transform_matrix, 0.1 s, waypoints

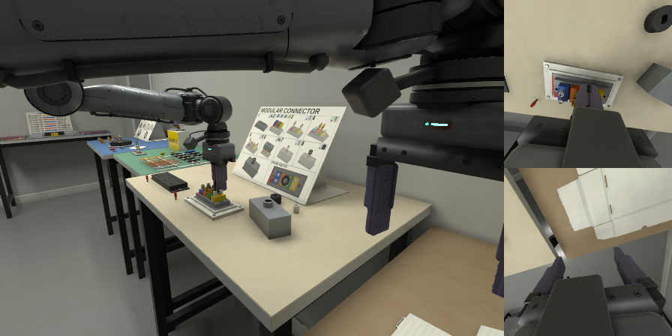R 268 -369 154, 0 0 -100, -14 -99 0, 94. L 358 156 57, 0 0 -100, 0 -100 0, 6. Base. Camera 17 -430 280, 59 76 -25, 79 -62 -2
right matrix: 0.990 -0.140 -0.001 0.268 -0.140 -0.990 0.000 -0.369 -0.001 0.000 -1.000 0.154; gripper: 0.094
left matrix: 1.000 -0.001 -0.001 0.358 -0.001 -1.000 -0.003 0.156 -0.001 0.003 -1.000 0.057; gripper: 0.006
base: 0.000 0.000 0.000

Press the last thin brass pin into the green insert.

right matrix: 0.990 -0.140 -0.001 0.268 -0.140 -0.990 0.000 -0.369 -0.001 0.001 -1.000 0.155
left matrix: 1.000 -0.004 0.005 0.358 -0.004 -1.000 -0.003 0.157 0.005 0.003 -1.000 0.058; gripper: 0.012
